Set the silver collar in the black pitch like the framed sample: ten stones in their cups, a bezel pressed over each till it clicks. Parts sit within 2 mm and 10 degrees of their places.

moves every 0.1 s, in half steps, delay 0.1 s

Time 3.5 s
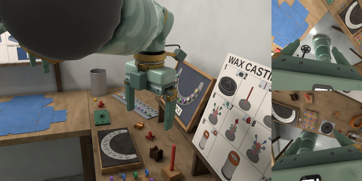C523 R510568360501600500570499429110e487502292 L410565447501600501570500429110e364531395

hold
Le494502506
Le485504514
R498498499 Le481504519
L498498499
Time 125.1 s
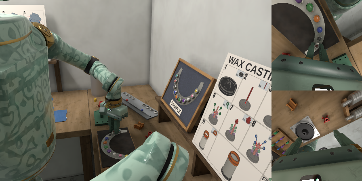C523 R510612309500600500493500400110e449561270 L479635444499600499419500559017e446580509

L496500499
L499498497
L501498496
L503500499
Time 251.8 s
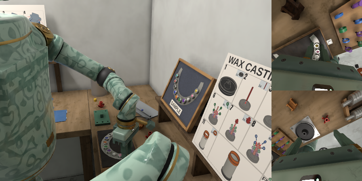C523 R510612309500600500493500400110e449561270 L494634406500600500456500410022e469583474

L499470502
L499450502
L494432506
L487420513
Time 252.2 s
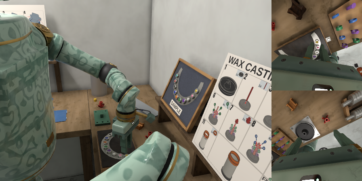C523 R510612309500600500493500400110e449561270 L493626407500600500456500410022e471579476

L479426525500500500540
L468450540500500500540e498468544
L465474543500500500533
L470490534
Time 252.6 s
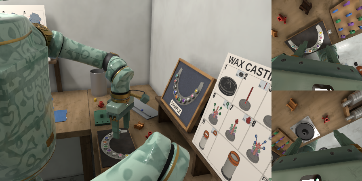C523 R510612309500600500493500400110e449561270 L488613413501600499456500410064e474569483

L482498522
L493500510
L497500503
hold
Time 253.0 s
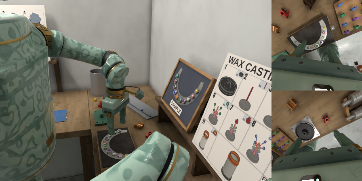C523 R510612309500600500493500400110e449561270 L485612417501600499456500410070e472568488

hold
hold
hold
hold
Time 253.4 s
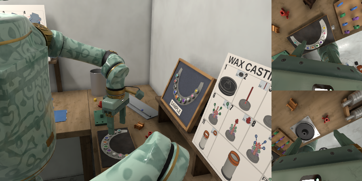C523 R510612309500600500493500400110e449561270 L485612417501600499456500410070e472568488

hold
hold
hold
hold
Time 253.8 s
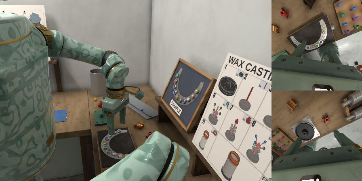C523 R510612309500600499493500400110e449561270 L485612417501600499456500410070e472568488

done
